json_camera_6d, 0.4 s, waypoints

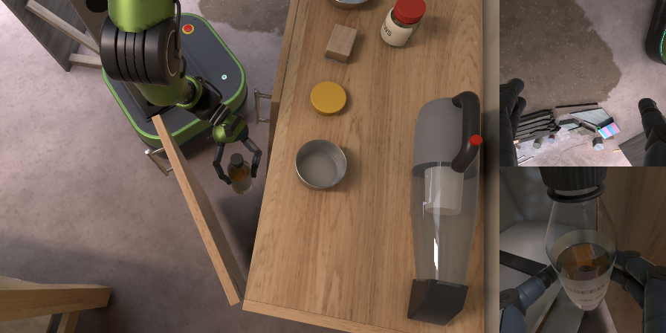R -22 22 916, 23 97 6, -97 23 -6, 46, tips 0 -30 144, 12 32 146, -12 34 146. L 67 -969 1214, 2 31 95, -83 54 -16, 126, tips 0 75 145, 12 -74 147, -12 -74 147. Camera 1460, -2 -31 -95
{"right": {"position": [-0.022, 0.022, 0.916], "rotation": [0.071, 0.048, -0.996, -0.970, 0.234, -0.058], "gripper": 0.046, "thumb": [0.000, -0.030, 0.144], "index": [0.012, 0.032, 0.146], "middle": [-0.012, 0.034, 0.146]}, "left": {"position": [0.067, -0.969, 1.214], "rotation": [0.560, 0.784, -0.268, -0.828, 0.538, -0.157], "gripper": 0.126, "thumb": [0.000, 0.075, 0.145], "index": [0.012, -0.074, 0.147], "middle": [-0.012, -0.074, 0.147]}}

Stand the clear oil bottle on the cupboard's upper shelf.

{"right": {"position": [-0.021, 0.025, 0.918], "rotation": [0.071, 0.052, -0.996, -0.971, 0.234, -0.057], "gripper": 0.031, "thumb": [0.000, 0.000, 0.133], "index": [0.012, 0.005, 0.138], "middle": [-0.012, 0.004, 0.137]}, "left": {"position": [0.067, -0.969, 1.216], "rotation": [0.560, 0.784, -0.268, -0.828, 0.538, -0.157], "gripper": 0.126, "thumb": [0.000, 0.075, 0.145], "index": [0.012, -0.074, 0.147], "middle": [-0.012, -0.074, 0.147]}}
